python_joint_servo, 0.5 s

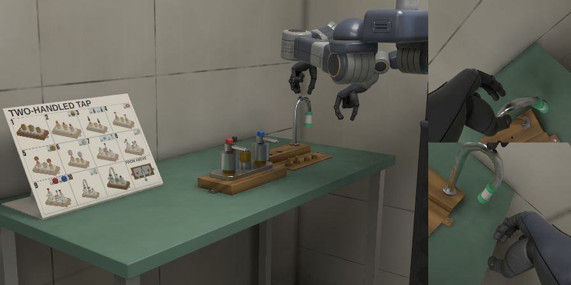R joints 98 93 -100 125 65 -48 37, 388 -336 133, 0 0 -100, 100 1 0, 32, tips 15 24 124, 24 70 125, 7 70 125, -10 41 66, -22 39 60. L joints -30 98 -89 47 58 -91 75, 507 -220 233, 0 7 -100, -100 -2 0, 34, tips 15 -22 124, 24 -71 125, 6 -72 125, -10 -40 66, -21 -39 59. Torso joints 573. Base. Camera -687 1620 487, 65 -73 -20, -75 -66 0
right.servo_j([1.709, 1.632, -1.752, 2.187, 1.138, -0.831, 0.642])
right.gripper.move(0.032)
right.move_thumb(0.015, 0.024, 0.124)
right.move_index(0.024, 0.070, 0.125)
right.move_middle(0.007, 0.070, 0.125)
right.move_ring(-0.010, 0.041, 0.066)
right.move_little(-0.022, 0.039, 0.060)
left.servo_j([-0.531, 1.705, -1.557, 0.820, 1.012, -1.589, 1.313])
left.gripper.move(0.034)
left.move_thumb(0.015, -0.022, 0.124)
left.move_index(0.024, -0.071, 0.125)
left.move_middle(0.006, -0.072, 0.125)
left.move_ring(-0.010, -0.040, 0.066)
left.move_little(-0.021, -0.039, 0.059)
torso.move(0.573)
base.move(0.000, 0.000, 0.000)

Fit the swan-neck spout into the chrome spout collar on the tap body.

right.move_thumb(0.015, 0.023, 0.124)
right.move_middle(0.007, 0.071, 0.125)
right.move_little(-0.021, 0.039, 0.060)
left.servo_j([-0.529, 1.661, -1.567, 0.833, 0.984, -1.565, 1.343])
left.gripper.move(0.017)
left.move_thumb(0.015, -0.031, 0.124)
left.move_index(0.024, -0.062, 0.125)
left.move_middle(0.006, -0.062, 0.126)
left.move_ring(-0.010, -0.040, 0.065)
